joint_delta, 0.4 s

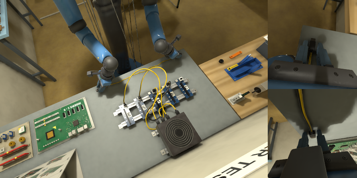R joints -15 -14 105 -31 -98 -78, 336 -266 20, 0 -53 -85, 100 0 0, 27. L joints -15 -13 99 -42 -98 -76, 334 301 21, -1 69 -72, 100 1 0, 27. Torso joints 791. Base. Camera 762 -170 777, -39 11 -91, 41 91 -7

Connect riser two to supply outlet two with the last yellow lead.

R503500497500505500473 L504499498499506499473 B500500500
